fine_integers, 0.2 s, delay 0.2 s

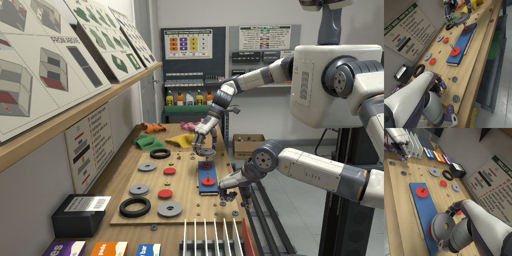R 469 -85 102, -1 0 -100, 82 58 0, 64, tips 15 7 125, 24 86 126, 6 87 125, -10 42 56, -22 41 51. L 408 243 48, -1 0 -100, -77 64 1, 25, tips 16 -20 106, 16 -75 108, 6 -44 74, -10 -40 66, -22 -40 59. Base. Camera 550 966 522, -2 -96 -29, -100 3 -2
46871,-8482,10221,-14385,-27852,8,6445,1495,737,12452,2377,8642,12562,628,8721,12547,-1041,4210,5624,-2175,4085,5128,40830,24326,4763,13287,-28435,-91,2459,1625,-1960,10634,1626,-7455,10786,644,-4384,7422,-980,-4036,6590,-2161,-3958,5907,0,0,0

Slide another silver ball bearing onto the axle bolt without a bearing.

46871,-8475,10231,-14383,-27851,9,4998,1521,1937,12422,2177,8042,12562,639,7959,12514,-1063,4232,5600,-2175,4185,5128,40718,24272,1603,13289,-28440,-95,2014,1677,-2173,10631,1644,-7070,10685,645,-4385,7328,-985,-4028,6539,-2133,-3953,5851,1,-12,1
